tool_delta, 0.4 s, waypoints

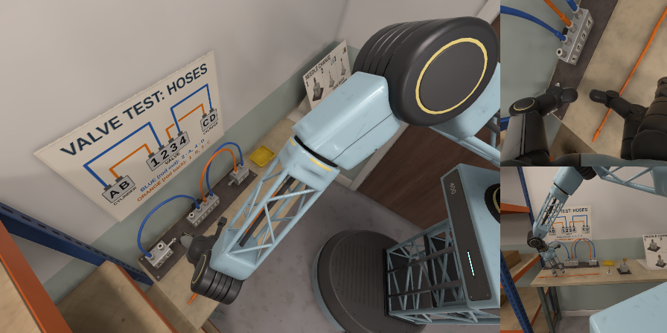R -139 719 207, -28 83 48, 88 43 -22, 18, tips 0 -22 158, 30 125 157, 0 20 160, -30 125 157. Camera 831, 1 82 57, 100 -1 0

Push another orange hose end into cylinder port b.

R405519484464460520501t500500500i500500500m500500500r500500500
